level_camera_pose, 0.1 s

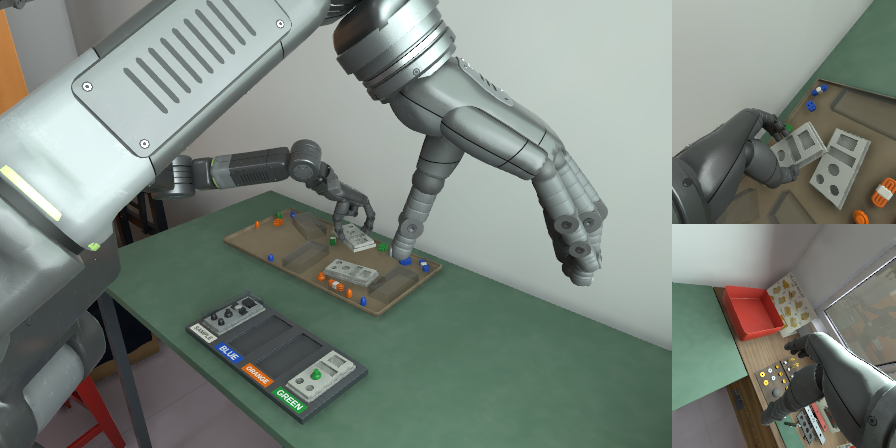R 100 189 332, 0 100 0, 99 0 -14, 96, tips 15 -12 123, 21 106 124, 4 106 125, -13 107 122, -28 104 102. L 22 579 1109, 1 100 1, -90 1 -44, 46, tips 15 -17 124, 24 -78 126, 7 -78 126, -9 -41 57, -21 -40 52. Base. Camera 661, -1 45 89, 100 3 0
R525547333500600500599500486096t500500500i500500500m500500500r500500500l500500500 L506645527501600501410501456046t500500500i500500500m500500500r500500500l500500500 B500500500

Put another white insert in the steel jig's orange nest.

L503645521501600500401501486031t501485498i500508499m500507499r499499499l500499499
